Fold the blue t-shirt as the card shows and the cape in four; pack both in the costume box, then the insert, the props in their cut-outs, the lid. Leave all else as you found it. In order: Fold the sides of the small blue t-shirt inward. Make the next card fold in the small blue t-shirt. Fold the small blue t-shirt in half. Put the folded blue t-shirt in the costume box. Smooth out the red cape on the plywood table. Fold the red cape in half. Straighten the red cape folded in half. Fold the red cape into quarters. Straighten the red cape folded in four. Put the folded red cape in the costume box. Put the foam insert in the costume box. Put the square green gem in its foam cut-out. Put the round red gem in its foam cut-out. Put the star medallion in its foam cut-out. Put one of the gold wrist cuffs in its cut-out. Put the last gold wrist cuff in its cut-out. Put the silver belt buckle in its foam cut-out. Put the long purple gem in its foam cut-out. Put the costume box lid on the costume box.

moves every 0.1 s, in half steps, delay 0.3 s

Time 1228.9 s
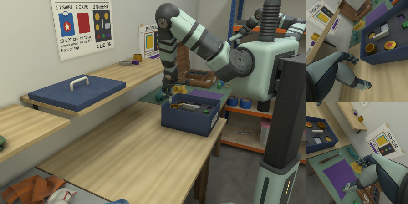C523 R632576643500600500406500534076t512495604i518584606m503584605r489584602e700536590 L519623536499600500513500401067t513501605i520422605m505421605r492466555e513517469

L498500488
hold
hold
hold
hold
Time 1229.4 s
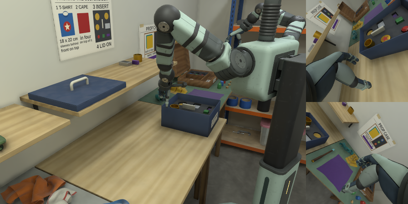C523 R634572648500600500410500544076t512495604i518584606m503584605r489584602e698534590 L516623528500600500511500401067t513501605i520422605m505421605r492466555e512518462

Rt501498500i501501499m501501500r500494500
Rt501496500i502503499m501503500r501473495
R502498498t500495499i502505499m502505500r501455476
Rm501505500r502459457
Rm501503500
Rr501494477
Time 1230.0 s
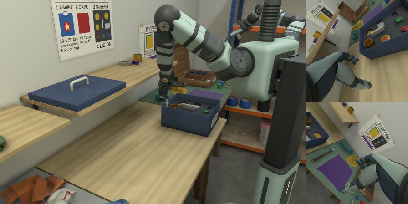C523 R634572647500600500410500544081t513492604i519586605m504586605r490566600e698534590 L516623528499600500511500401067t513501605i520422605m505421605r492466555e512518462

Rt500499500
Rr500500496
B500500503
B501500511
B503500523
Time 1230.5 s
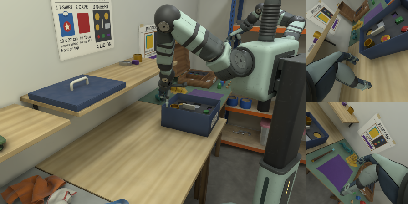C523 R634572648500600500410500544081t512490603i520589604m505589605r491533557e698534590 L516623528499600500511500401067t513501605i520422605m505421605r492466555e512518462

B505500535
B506500545
B507501555
B507501563
R501496494500500500500 B508501569
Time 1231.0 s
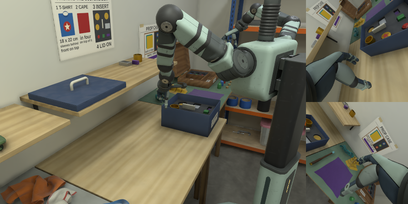C523 R620572649500600500407500536081t512489603i520589604m505589605r491534556e686534598 L512623520499600500519500402067t513501605i520422605m505421605r492466555e514518452

B509501573
R501498496 B509501576
B509500577
B509500575
B509501571
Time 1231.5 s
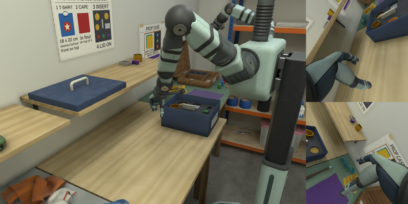C523 R576572645500600500401500512081t512489603i520589604m505589605r491534556e652534613 L504623494499600500543500410067t513501605i520422605m505421605r492466555e524518427

B508501566
B507501559
B506500550
B505500540
B504500529
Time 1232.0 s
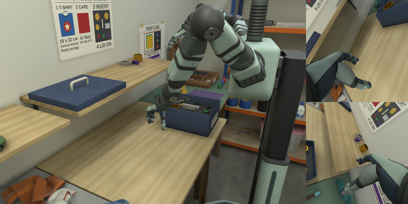C523 R532572630500600500401500485081t512489603i520589604m505589605r491534556e615534619 L504623464500600500566500425067t513501605i520422605m505421605r492466555e541518406

B502500518
hold
hold
hold
hold
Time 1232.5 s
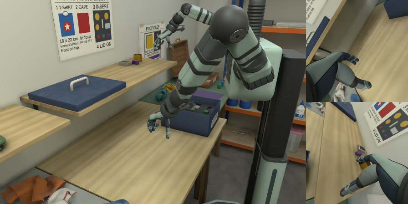C523 R515572619500600500404500473081t512489603i520589604m505589605r491534556e602534619 L506623452500600500574500433067t513501605i520422605m505421605r492466555e548518400

hold
hold
hold
hold
R492498502t500501500
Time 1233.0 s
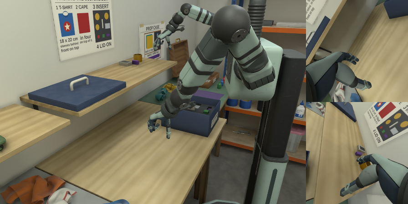C523 R515572620500600500404500473081t512489603i520589604m505589605r491534556e602534619 L506623452500600500574500433067t513501605i520422605m505421605r492466555e548518400

R476500505500502500500t500504501i500496501m500496500
R455500507500506500500t500505502i500498501m500497500
R437500511500508500500t500515503i500493502m500492500r500500498
R426500515500508500500t500502501i500498500m500499500r501500500
R424500517500508502500t500505501i500496501m500496500r501500500
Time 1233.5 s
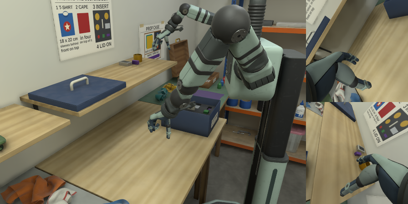C523 R513572620500600500403500474081t512490603i520588605m505589605r491534556e600532618 L506623452499600500574500433067t513501605i520422605m505421605r492466555e548518400

R424500517500508502500t500495499i500502499m500501500r500500501
R426500517500508502500m500501500
R427500515500508502500t500496499
R433500513500508500500
R449500510
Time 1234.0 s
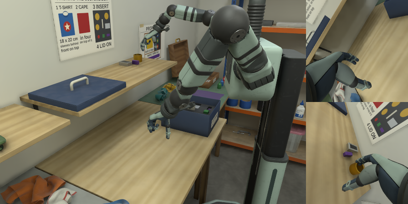C523 R491572626500600500402500482074t512497605i520583606m505583605r492534555e576526609 L506623452500600500574500433067t513501605i520422605m505421605r492466555e548518400

R469498506502504502500
R488498502
hold
hold
hold
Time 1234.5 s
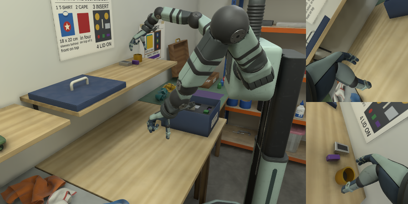C523 R476573629501600500401501487078t512494605i520585605m505585605r491534556e561529600 L506623452500600500574500433067t513501605i520422605m505421605r492466555e548518400

hold
hold
R504502499
R504504501
R505506503
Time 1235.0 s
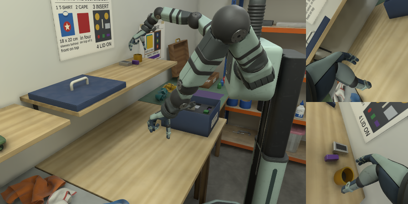C523 R476573629500600500401500487078t512494605i520585605m505585605r491534556e561529600 L506623452500600500574500433067t513501605i520422605m505421605r492466555e548518400

R504508501
R504510501498500500500
R502510500
R502510500
R504510499
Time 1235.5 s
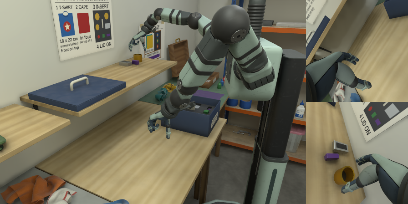C523 R476574630500600500401500487078t512494605i520585605m505585605r491534556e561529600 L506623452500600500574500433067t513501605i520422605m505421605r492466555e548518400

R506510499
R504510497
R504510497
R504510497
R504510497
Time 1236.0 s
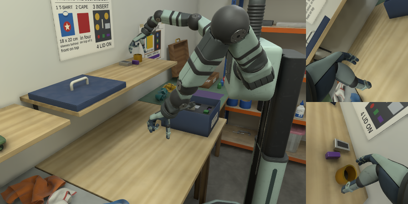C523 R476577630500600499401500487078t512494605i520585605m505585605r491534556e562531602 L506623452500600500574500433067t513501605i520422605m505421605r492466555e548518400

R504510499
R504510499
R504508497
R504508497
R502506498
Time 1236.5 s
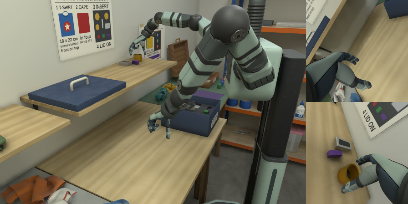C523 R476581630500600500401500487078t512494605i520585605m505585605r491534556e562532603 L506623452500600500574500433067t513501605i520422605m505421605r492466555e548518400

R502504500
hold
hold
hold
Rt500502500i500496500m500497500
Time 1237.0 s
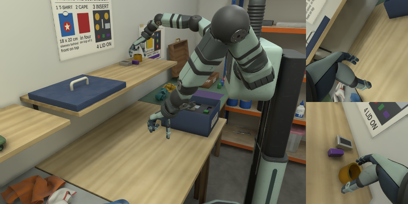C523 R476583630500600500401500487078t512494605i520585605m505585605r491534556e562533604 L506623452500600500574500433067t513501605i520422605m505421605r492466555e548518400

R504498497t500504500i500494500m500495500
hold
Rt500503500i500495500m500495500
Rt500504500i500495500m500495500
Ri500495500m500495500
Rt500503500i500495500m500495500
Rt500503500i500495500m500495500
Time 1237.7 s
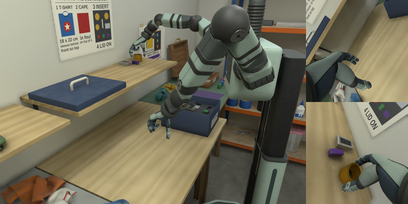C523 R476583630500600500401500487067t512499605i520577605m505579605r491534556e563533604 L506623452500600500574500433067t513501605i520422605m505421605r492466555e548518400

Rt500503500i500495500m500495500
Rt500503500i500495500m500495500
Rt500503500i500495500m500495500
Rt500500499i500495500m500495500
Rt500501500i500499500m500499500
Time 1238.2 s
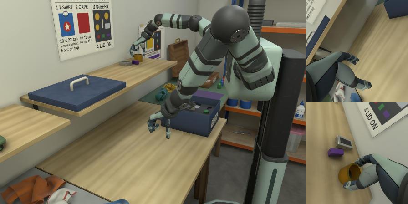C523 R476583630500600500401500487054t512504605i519570605m505571605r491534556e563533604 L506623452500600500574500433067t513501605i520422605m505421605r492466555e548518400

Rt500507500i500499500m500498499r500500499
Rt501514500i500497500m500497499r500500497
Rt501514500i500495500m500495499
Rt501514499i500492499m500492498
Rr500500498
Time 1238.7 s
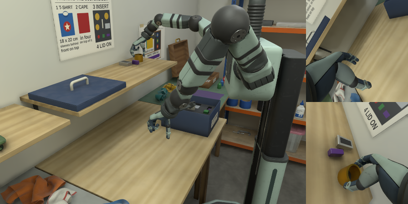C523 R476583630500600500401500487051t512504604i520567605m505568605r491534555e563533604 L506623452500600500574500433067t513501605i520422605m505421605r492466555e548518400

Ri499492499r500500498
Rm500493499r500500498
hold
Rr500500498
Re499494496
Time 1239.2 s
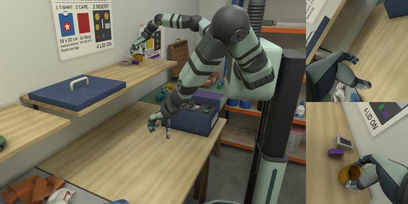C523 R476583630500600500401500487049t513505604i520566605m505568605r491534551e563533604 L506623452500600500574500433067t513501605i520422605m505421605r492466555e548518400

Re503486495
Rr500501498e503482493
Re502482491
hold
Re496488489
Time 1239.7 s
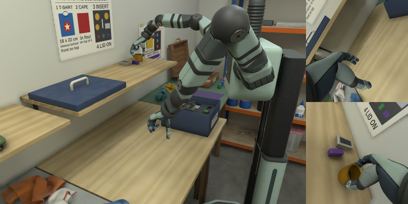C523 R476583630500600500401500487049t513505604i520566605m505568605r491534549e564531603 L506623452500600500574500433067t513501605i520422605m505421605r492466555e548518400

Rr500501499
Re491490486
hold
R505498497500498500500e483498485
Re478502484
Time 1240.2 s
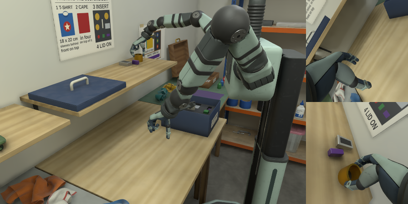C523 R476583630500600500401500488049t513505604i520566605m505568605r491535547e564526601 L506623452500600500574500433067t513501605i520422605m505421605r492466555e548518400

Re479508486
Re480516490
Re478520492
Re478524494
Re481528498
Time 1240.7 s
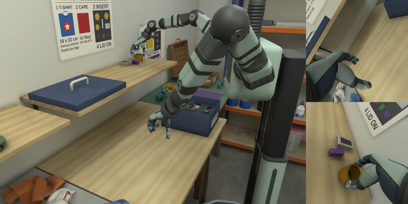C523 R476583630500600500401500487049t513505604i520566605m505568605r491536547e560526597 L506623452500600500574500433067t513501605i520422605m505421605r492466555e548518400

hold
R504496497
R505488497
R507482496
R509478494
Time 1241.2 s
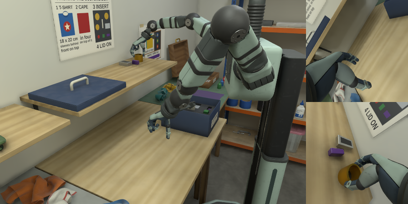C523 R476582630500600500401500487049t513505604i520566605m505568605r491536547e557529596 L506623452500600500574500433067t513501605i520422605m505421605r492466555e548518400

R509474494
R511474494
R513480491
R518488490
R526490489
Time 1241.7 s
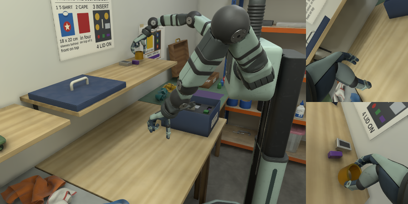C523 R478577629499600500401499487049t513505604i520566605m505568605r491536547e558526595 L506623452500600500574500433067t513501605i520422605m505421605r492466555e548518400

R536492487
R546494485e507464472
R556494485500498498500e512462467
R566492483
R574494481
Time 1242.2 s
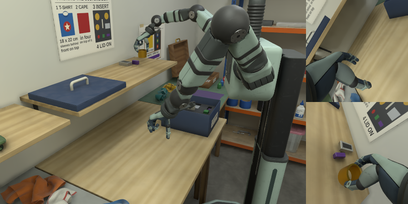C523 R484575627499600500401499487049t513505604i520566605m505568605r491536547e561519591 L506623452500600500574500433067t513501605i520422605m505421605r492466555e548518400

R577496478
R579496478e518464460
R577496478502498500500e515470462
R573498479e518474468
R569500480e519476472
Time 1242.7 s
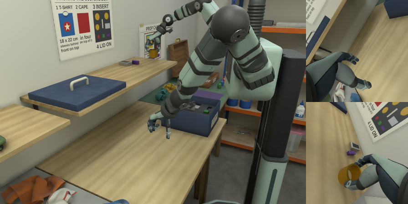C523 R505574621500600500401500486049t513505604i520566605m505568605r491536547e567504579 L506623452500600500574500433067t513501605i520422605m505421605r492466555e548518400

R571500479e519480474
R573502477
R574506475
R576510472500498498500
R574512473
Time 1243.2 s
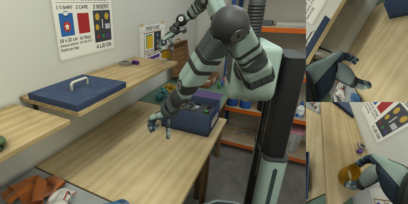C523 R524574616500600501401500485049t513505604i520566605m505568605r491536547e573497570 L506623452500600500574500433067t513501605i520422605m505421605r492466555e548518400

R569514476
R561516479498498500500
R551518481
R540522486
R528526488
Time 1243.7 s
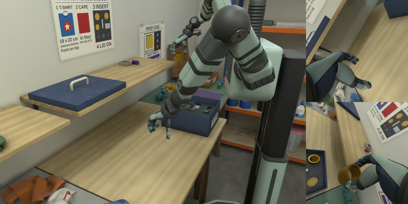C523 R541577609500600501401500484049t513505604i520566605m505568605r491536547e578494565 L506623452500600500574500433067t513501605i520422605m505421605r492466555e548518400

R520538490500498498500
R518550490
R517562493500498500500
R513570493e471528547
R511574492500498500500
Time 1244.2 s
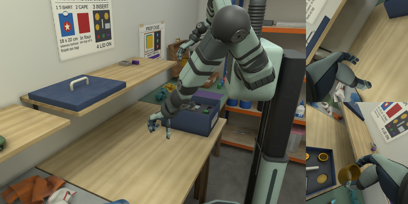C523 R549586605500600500401500483049t513505604i520566605m505568605r491536547e579493567 L506623452500600500574500433067t513501605i520422605m505421605r492466555e548518400

R509576492500496500500
R505574495
R503570495
R499564494
R493562493e489542545
